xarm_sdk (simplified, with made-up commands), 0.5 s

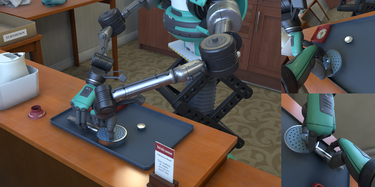R 527 194 26, 3 0 -100, 81 58 2, 19, tips 15 29 124, 21 64 125, 10 63 124, -11 42 56, -22 42 51. L 475 280 28, -2 -1 -100, 18 98 -1, 9, tips 18 -30 107, 18 -63 108, 6 -45 63, -10 -43 56, -22 -41 51. Base. Camera 725 1193 680, -32 -82 -47, -93 37 -1
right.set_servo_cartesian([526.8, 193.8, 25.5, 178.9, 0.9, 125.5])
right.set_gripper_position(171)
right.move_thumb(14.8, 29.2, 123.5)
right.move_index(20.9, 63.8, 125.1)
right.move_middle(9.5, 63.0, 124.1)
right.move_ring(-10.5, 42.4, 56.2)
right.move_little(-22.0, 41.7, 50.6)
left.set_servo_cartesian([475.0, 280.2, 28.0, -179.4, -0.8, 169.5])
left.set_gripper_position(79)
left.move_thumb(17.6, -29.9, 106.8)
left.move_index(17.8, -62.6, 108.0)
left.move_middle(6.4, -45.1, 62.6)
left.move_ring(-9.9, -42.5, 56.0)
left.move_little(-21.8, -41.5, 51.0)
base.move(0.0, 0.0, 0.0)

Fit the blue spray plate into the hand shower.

right.set_servo_cartesian([526.6, 191.5, 12.3, 179.5, 1.1, 125.4])
right.set_gripper_position(39)
right.move_thumb(22.0, 75.4, 97.4)
right.move_index(20.2, 38.9, 115.1)
right.move_middle(4.5, 41.3, 113.4)
right.move_ring(-10.7, 42.6, 56.1)
right.move_little(-21.5, 41.7, 50.5)
left.set_servo_cartesian([476.6, 281.3, 59.8, -179.3, -1.0, 169.5])
left.set_gripper_position(141)
left.move_thumb(16.7, -23.5, 106.9)
left.move_index(16.7, -68.8, 108.4)
left.move_middle(6.4, -44.1, 64.6)
left.move_ring(-9.9, -41.5, 58.2)
left.move_little(-21.8, -40.5, 52.1)
base.move(-0.1, 0.0, 0.0)
